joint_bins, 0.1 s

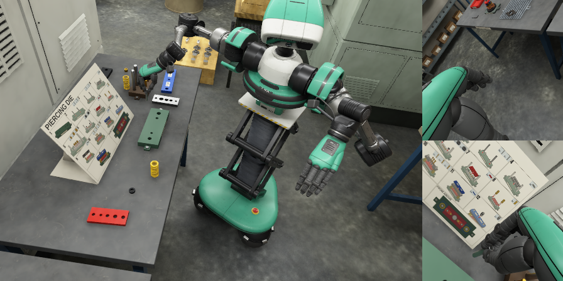R joints 99 98 -86 134 -127 91 -98, 395 -427 1045, 5 -6 -100, 66 -75 8, 0, tips 15 39 124, 24 50 126, 6 55 125, -10 43 56, -22 41 51. L joints 69 59 -23 105 65 -104 25, 500 338 1189, 0 0 -100, -100 0 0, 96, tips 15 12 123, 21 -106 124, 4 -106 125, -13 -107 122, -28 -104 102. Torso joints 274. Base. Camera 1152 378 1849, -61 -36 -70, -59 80 11

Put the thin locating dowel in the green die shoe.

122 115 124 125 121 128 139 0 128 128 128 128 128 128 128 128 128 128 128 128 128 128 128 128 128 128 128 128 128 128 255 128 128 128 128 128 128 128 128 128 128 128 128 128 128 128 128 128 128 128
